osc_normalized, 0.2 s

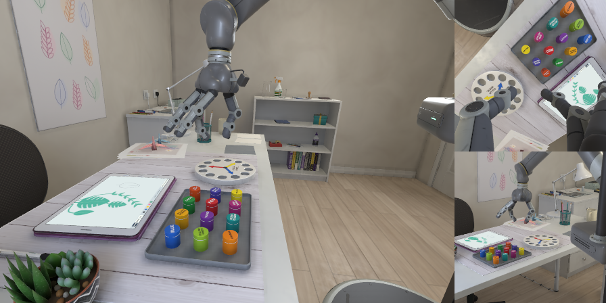R 641 220 193, 1 4 -100, 38 93 5, 47, tips 0 -39 176, 30 125 157, 0 32 178, -30 125 157. Base. Camera 323 730 323, 46 -84 -30, -87 -49 3

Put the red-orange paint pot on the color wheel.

[0.044, 0.118, -0.140, 0.003, -0.004, -0.065, 0.52, 0.000, 0.033, 0.006, 0.000, 0.002, -0.003, 0.000, 0.019, 0.006, 0.000, 0.002, -0.003, 0.000, 0.000, 0.000]
